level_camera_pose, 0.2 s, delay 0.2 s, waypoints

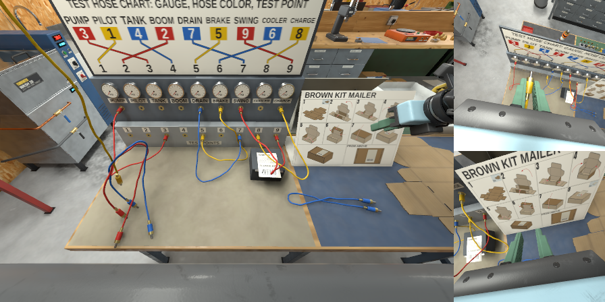R 439 288 362, 0 82 57, 100 0 0, 27. L -327 -103 383, -1 85 53, 100 1 1, 14. Base. Head 0 47. Camera 550, 0 73 68, 100 0 0
R610572341500582557600500500027 L418474346499585553600501501014 B500500500 E500500

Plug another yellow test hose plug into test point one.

R610572340 L425469347499582557600501501000 E500496
